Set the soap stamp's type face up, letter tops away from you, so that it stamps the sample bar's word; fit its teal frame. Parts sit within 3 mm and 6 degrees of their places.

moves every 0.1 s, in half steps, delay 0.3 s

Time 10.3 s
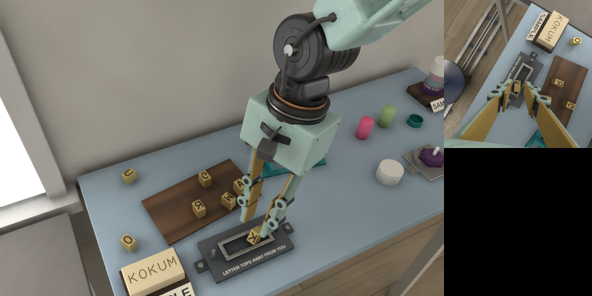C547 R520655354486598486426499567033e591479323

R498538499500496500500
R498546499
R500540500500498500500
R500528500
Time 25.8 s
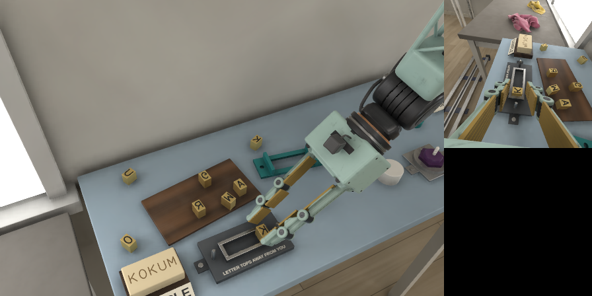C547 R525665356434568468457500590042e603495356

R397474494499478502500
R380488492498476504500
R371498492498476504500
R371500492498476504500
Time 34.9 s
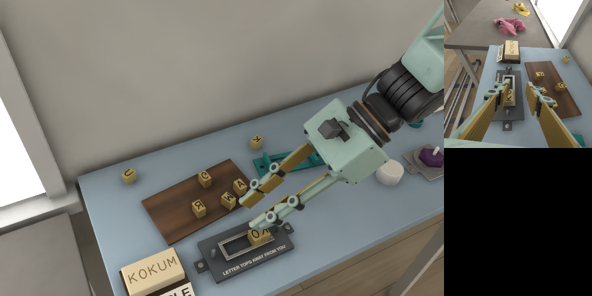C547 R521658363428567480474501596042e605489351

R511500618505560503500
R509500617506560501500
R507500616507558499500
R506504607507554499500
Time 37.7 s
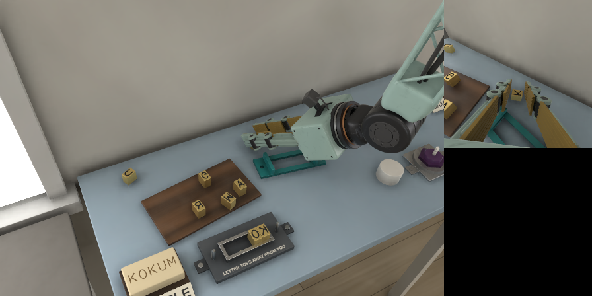C547 R525669420439561550564500577028e595502356

hold
R501486498500500500490
R500468496500498500500
R498438483500492500500
R494422463499482497500
R488434424500466496500
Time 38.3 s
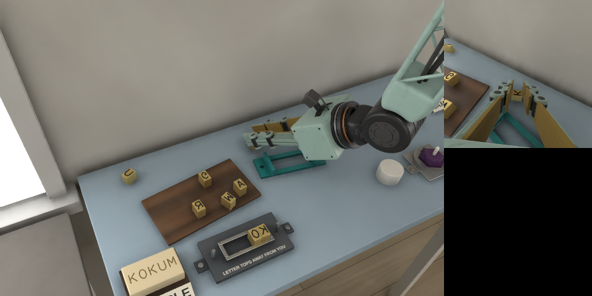C547 R525668420439561551564500577025e595501356

R481464389502450496500
R478490369503440499500
R479498363502434501500
R481502362499432502500
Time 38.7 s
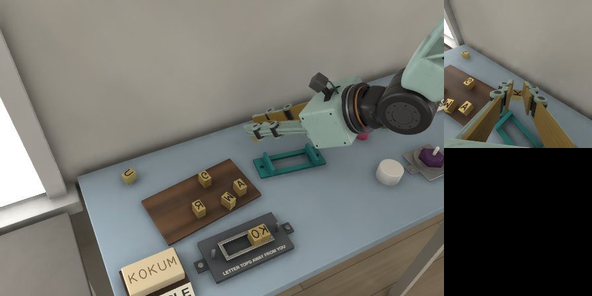C547 R524655412435562544554498584025e602489349

R481504364497430501500
R482504365498430504500
R483502367498430504500
R486508384501438503500
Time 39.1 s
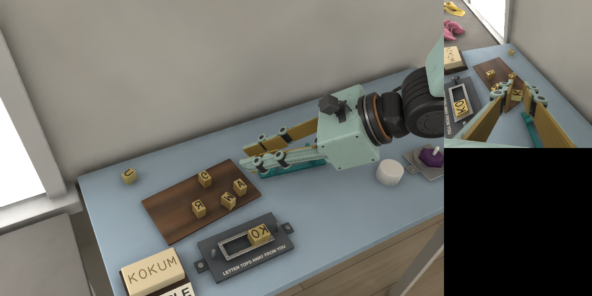C547 R520653385424563517517493598025e604486347

R488514406501448503500
R493520440499464502500
R496522469499480502500
R499514488
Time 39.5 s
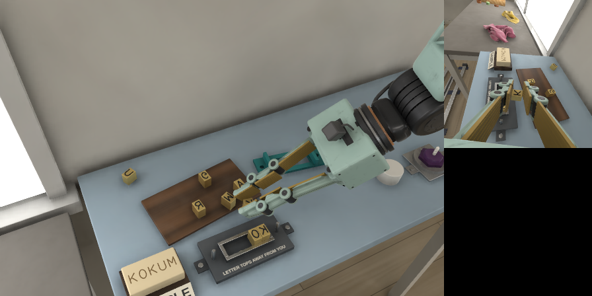C547 R516654359423562484473492596025e603488348

R500506496499498502500
hold
hold
R500506500
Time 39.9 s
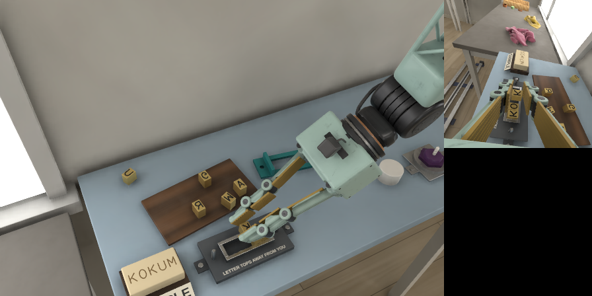C547 R515657351427561471457491590025e599492350

R500512500
R500518500
R500518500
R502516501
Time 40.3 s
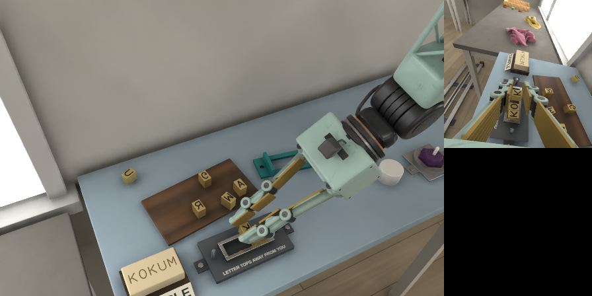C547 R515658351426561471457491590025e599493350

R502514501
R502510501
R500508500
R502504496
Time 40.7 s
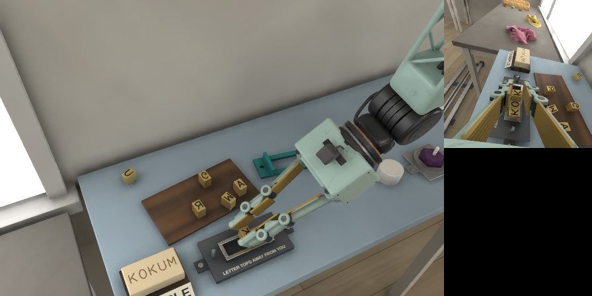C547 R515661351426561471457491590025e598496352

R504504497
R504506500496500498500
R503510504493500496500
R500510504489500494500
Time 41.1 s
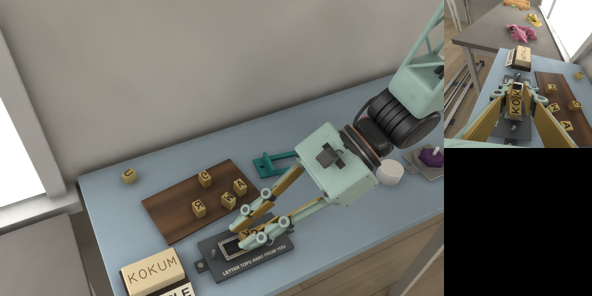C547 R516663351426561471457491590025e597497353

R498510504490502497500
R498506504492502498500
hold
hold
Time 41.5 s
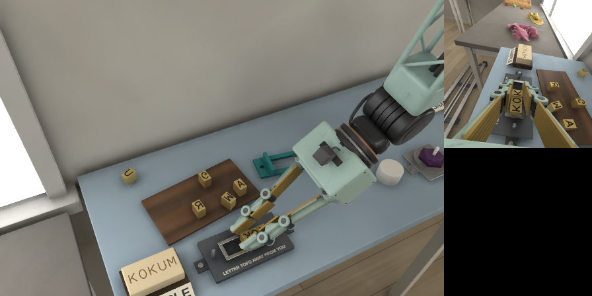C547 R516665351428562468456496590025e597499355

hold
R500502500500500500517
hold
hold
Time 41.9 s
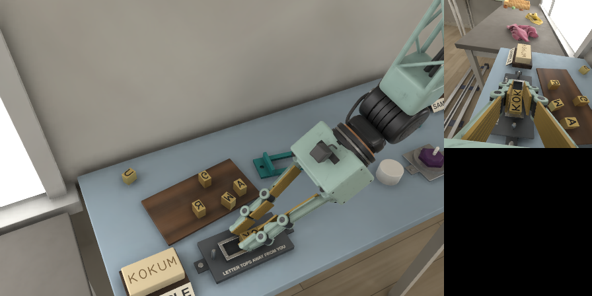C547 R516666352428561466457500590025e597500356

R500500500
hold
hold
hold
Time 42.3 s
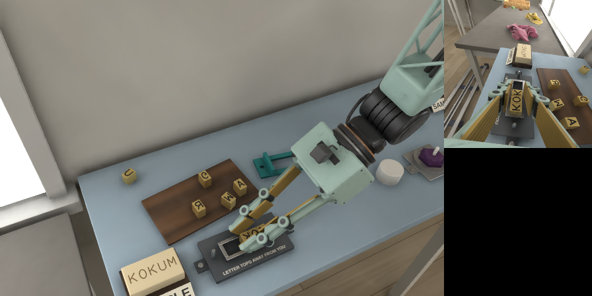C547 R516666351428561466457500590037e597501356

hold
R500492500
R500480500
R489468508503506499500
R466462523505518498500
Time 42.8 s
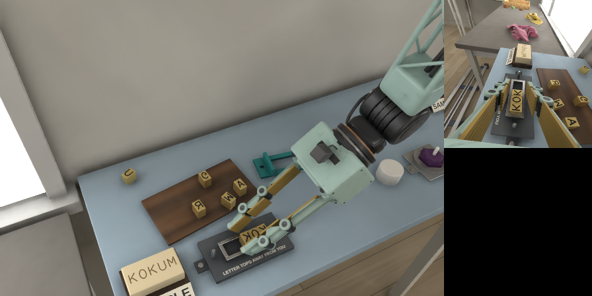C547 R516666351428561466457500590042e597500356

R441466535507532499500
R429478546509540500500
R421492552510544498500
R418498554512544499500
